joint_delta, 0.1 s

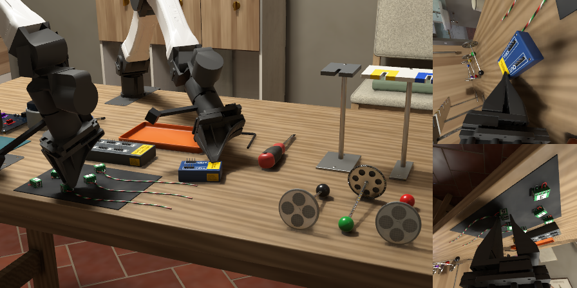R joints -10 -5 132 50 67 -74, 289 -315 21, 11 37 -92, -91 42 6, 20. L joints 41 44 90 -11 91 89, 504 -142 33, 64 -54 -55, -40 37 -84, 0. Camera 999 -1210 487, -39 86 -34, 91 41 -2

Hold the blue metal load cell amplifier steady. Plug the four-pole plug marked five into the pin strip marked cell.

R500501500500500503489 L500500500500500500501
